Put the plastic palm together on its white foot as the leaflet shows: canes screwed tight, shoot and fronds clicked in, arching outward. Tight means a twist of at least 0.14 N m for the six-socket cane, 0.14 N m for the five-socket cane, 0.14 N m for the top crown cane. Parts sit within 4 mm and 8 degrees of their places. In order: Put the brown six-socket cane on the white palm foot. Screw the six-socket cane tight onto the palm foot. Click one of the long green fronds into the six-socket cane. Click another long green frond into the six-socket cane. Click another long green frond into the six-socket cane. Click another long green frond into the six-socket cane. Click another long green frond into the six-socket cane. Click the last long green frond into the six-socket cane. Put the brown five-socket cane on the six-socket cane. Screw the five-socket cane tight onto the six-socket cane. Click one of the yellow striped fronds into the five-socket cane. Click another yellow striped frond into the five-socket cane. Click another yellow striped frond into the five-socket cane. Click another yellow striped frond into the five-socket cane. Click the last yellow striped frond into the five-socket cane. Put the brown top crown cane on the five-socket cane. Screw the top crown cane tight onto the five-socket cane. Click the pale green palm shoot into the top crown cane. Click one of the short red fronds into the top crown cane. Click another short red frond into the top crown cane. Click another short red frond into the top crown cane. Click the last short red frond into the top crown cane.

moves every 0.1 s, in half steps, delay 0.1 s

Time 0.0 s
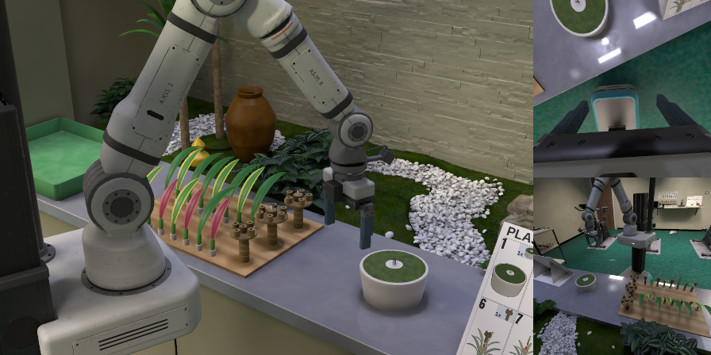C524 R537676584501600500550500413110e477548566

hold
B500500504
B500500514
B500500531
R499500501 B500500549
B500501565
R500500503 B500501579
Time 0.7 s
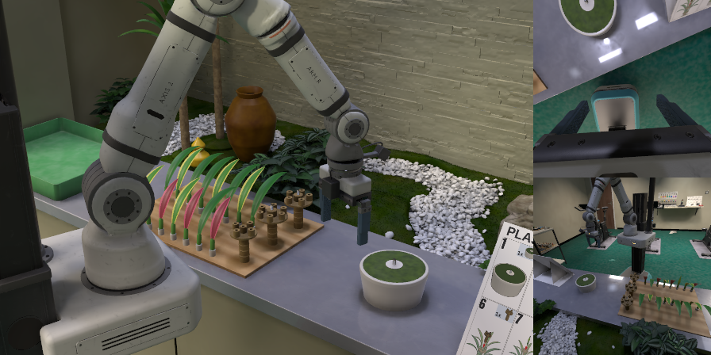C524 R535676589501600500554500416110e476548569

R499500501 B501502591
B502504599
B500504606
R499498498 B501506607
B502509599
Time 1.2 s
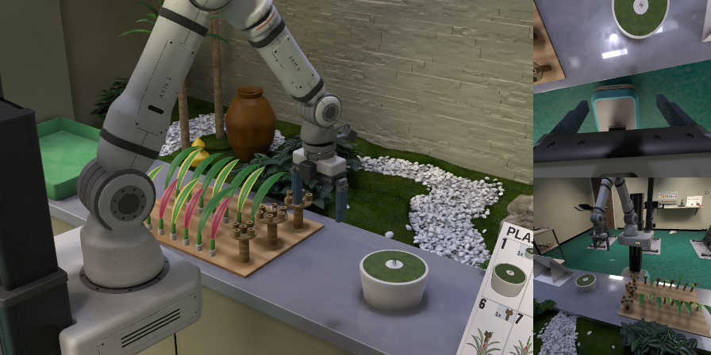C524 R522676614500600500572500430110e470548580

B501509588
B498508575
B499512555
R501502502 B498514539
B500514526
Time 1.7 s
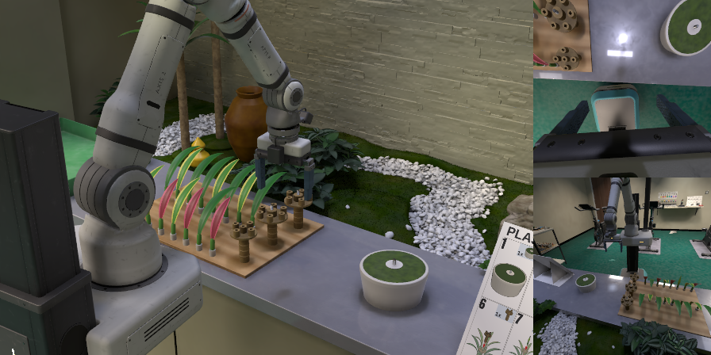C524 R505676635500600500586500448110e462548591

R503498495 B508515516
R502500499 B519515508
B531514496
B539512486
B543511483
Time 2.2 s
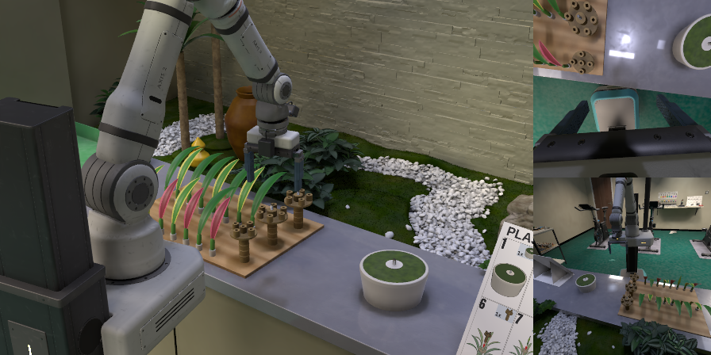C524 R501676647501600501589500455110e462548600

R499500502 B542511482
B537510482
B529510481
B517510480
hold
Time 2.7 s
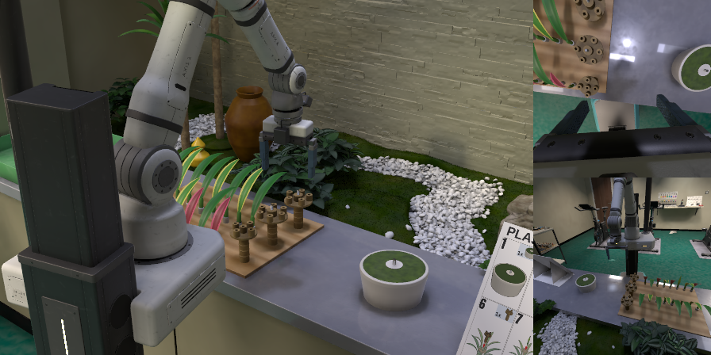C524 R510676664500600500589500455110e470548616

hold
hold
hold
hold
hold
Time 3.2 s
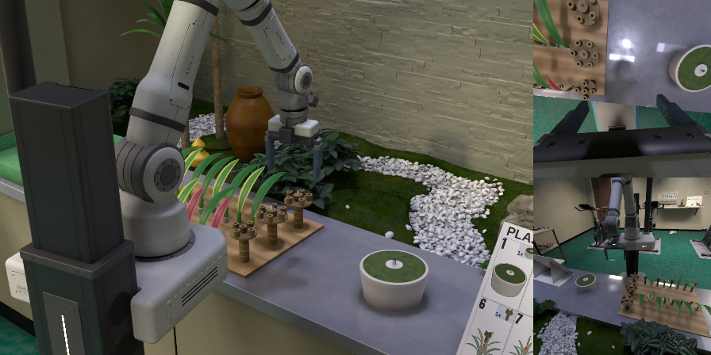C524 R513677663500600500588500453110e472548617

hold
hold
hold
R498500501500500500489 B500500500
R495508512500502500500
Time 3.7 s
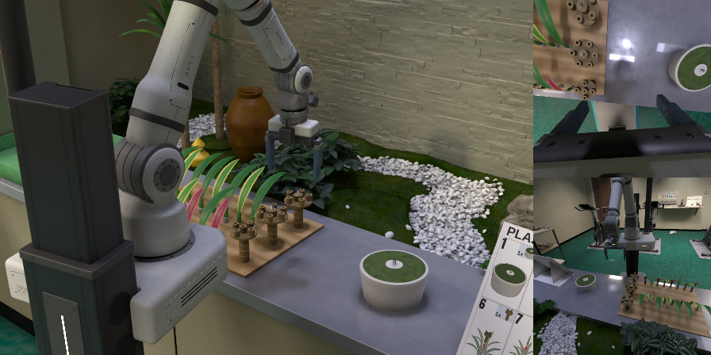C524 R513676663500600500588500452110e472548617

R489516528500504500500
R477532554500508500500
R468546575500512500500
R461554589500516500500
R460558591500518500500
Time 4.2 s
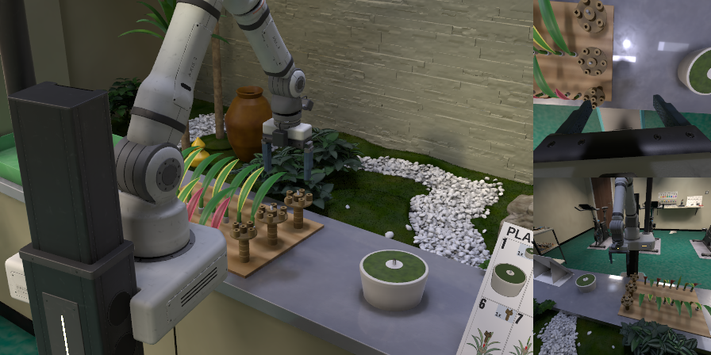C524 R508683673500600500585500448099e473553625

R465550580500516500500
R471540563500512500500
R481526544502508501500
R489516528
R495506514
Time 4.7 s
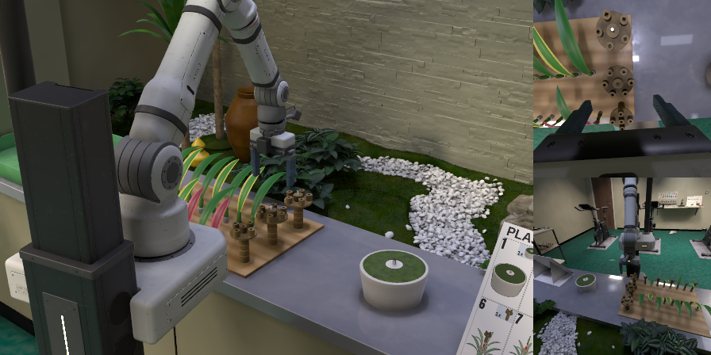C524 R500695692500600499578500437099e472563641

R499502502500500500500
hold
hold
R500514500
R500534500
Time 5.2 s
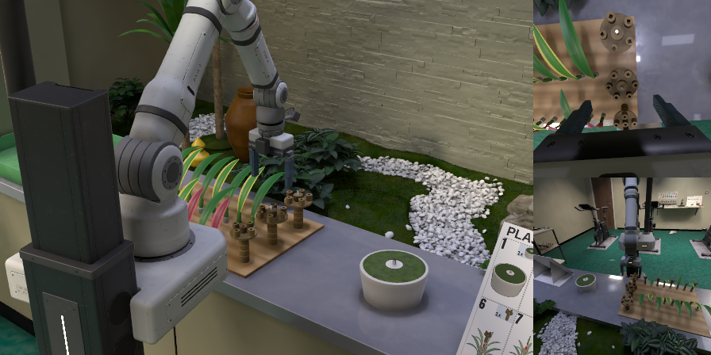C524 R499696694500600500578500437099e472564643

R500558500
R499574498
R499578498
R500570500
R500556500
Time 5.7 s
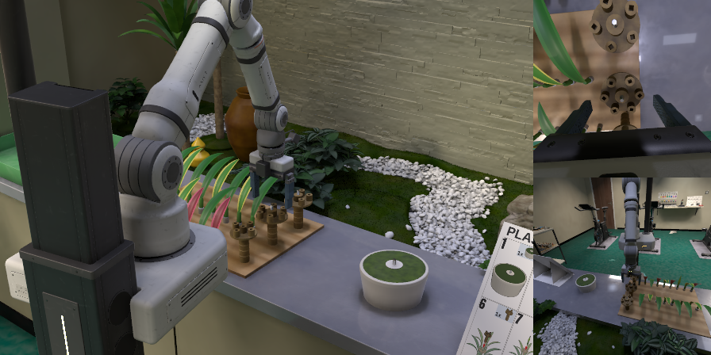C524 R499713694500600500578500437099e476574650

R500542500
R500528500
R500518500
R499508498
hold
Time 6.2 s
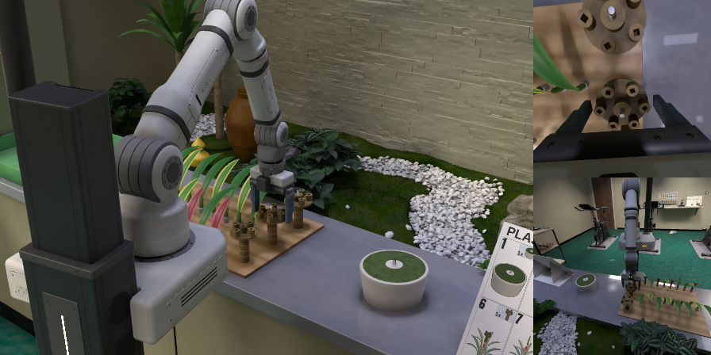C524 R499721694500600500578500437099e479581655

R500500500
R500500500500502500460
R500500500500502500460
R500500500500500500460
R500500500500500500460
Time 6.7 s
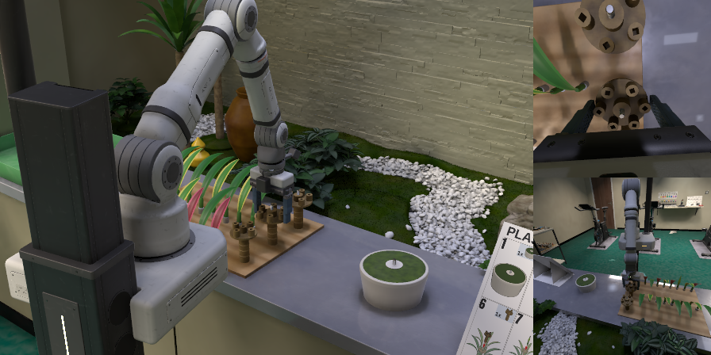C524 R499722694500600500577500436084e479581655

R500500500500500500490
R500500500500500500490
R500500500500500500490
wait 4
R500482500
R499460498500498500500
R506432492500488500500
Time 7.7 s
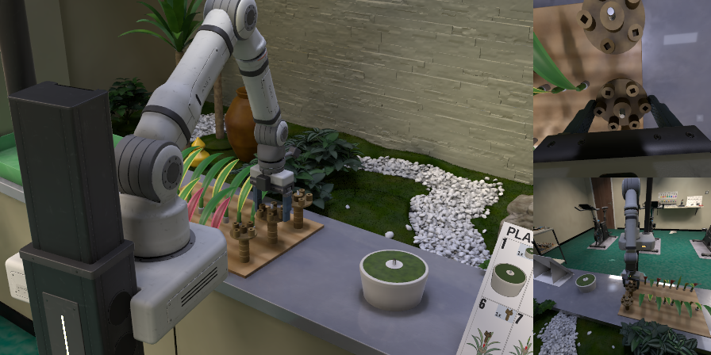C524 R499719694500600500577500436083e478580654

R517414485500476500500
R543412466500462500500
R566422443500448500500
R586442425500434500500
R592458418500428500500
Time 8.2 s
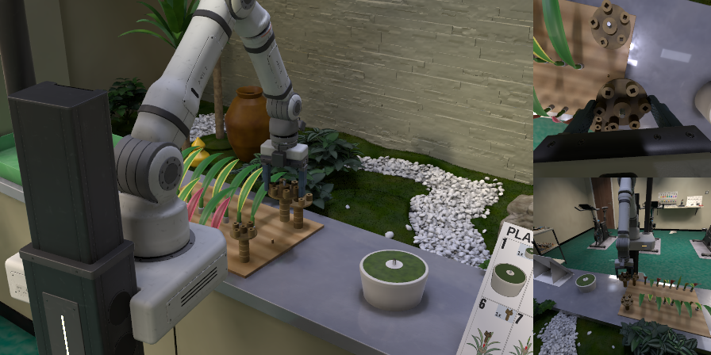C524 R510699685500600500594500465083e479566641

R595472415500422500500
R599480414500420500500
R599488414500418500500
R600494416499418498500
R602498415499420498500
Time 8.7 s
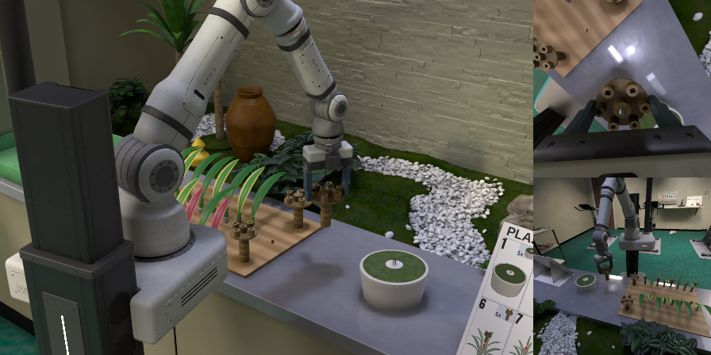C524 R535693662499600501594501535083e490562626

R601502413499422498500
R599504414500428500500
R594506417500436500500
R582508428499448498500
R568508443499460498500
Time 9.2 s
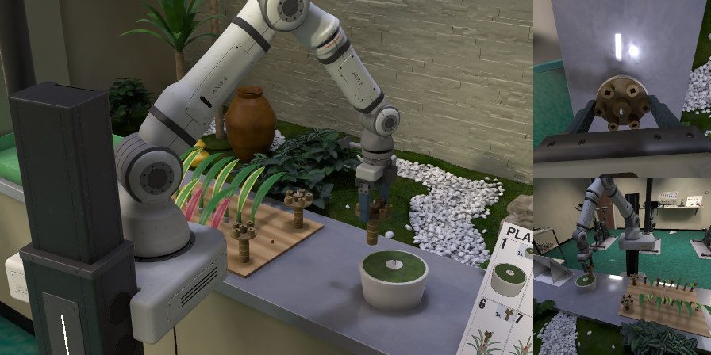C524 R561694640499600501554500584083e504566613

R546506461499474498500
R529504476500486500500
R513500488
R505498497499498498500
R500498500
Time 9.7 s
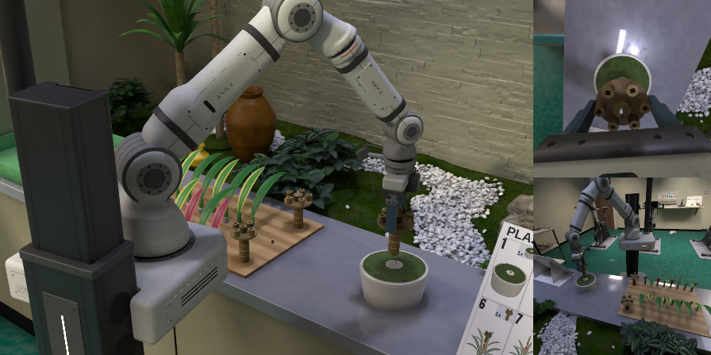C524 R570695632500600500539500592083e510570608

hold
R500502500
R502508499
R502514499
R502518499
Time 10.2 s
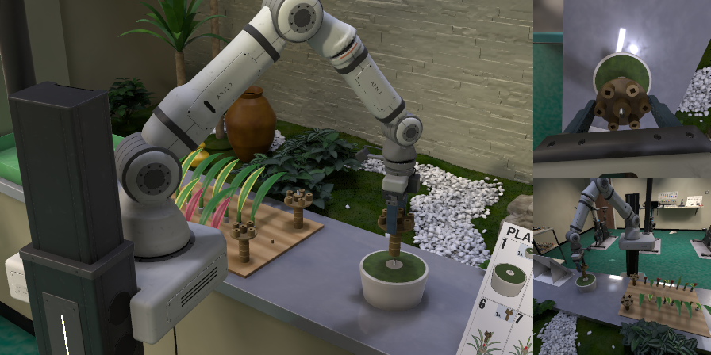C524 R570696632500600500538500592083e510570608

R500520500
R500520500
R500518500
R500514500
R500510500
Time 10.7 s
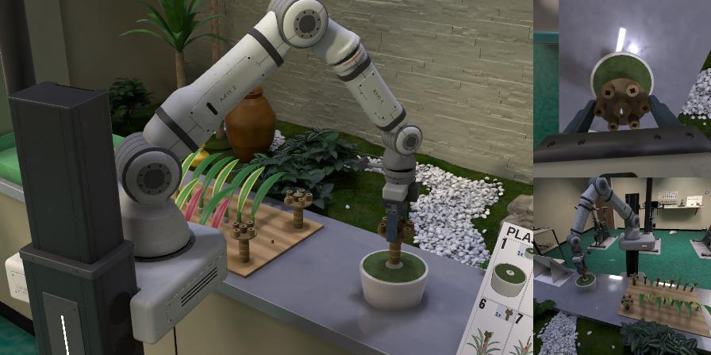C524 R570702632501600500538500592083e512573609

R500506500499500502500
R500506500
hold
hold
R500506500499536502500
R498508501499574502500
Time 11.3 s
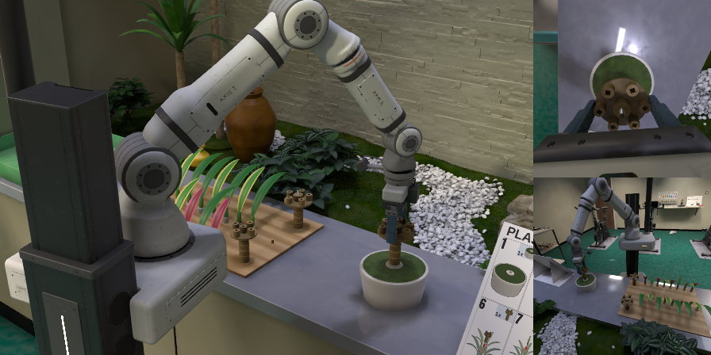C524 R570702632501600500540499592083e513574609

R498508501499598502500
R498508501499610502500
R498508501499616502500
R498508501499618502500
R500508500499618502500
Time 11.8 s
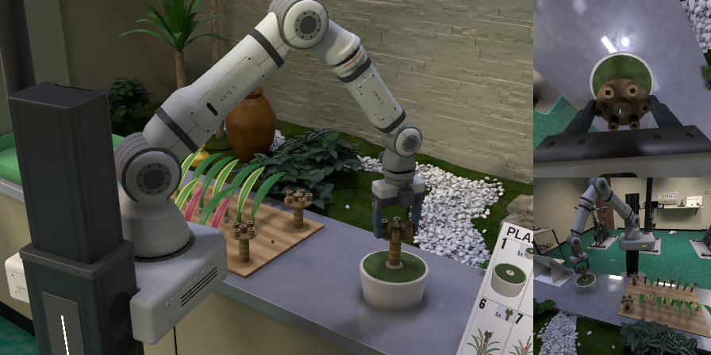C524 R570702632501600500598499522083e513574610

R500508500499618502500
R500508500499618502500
R500508500499618502500
R500508500501618502500
R500508500501618502500
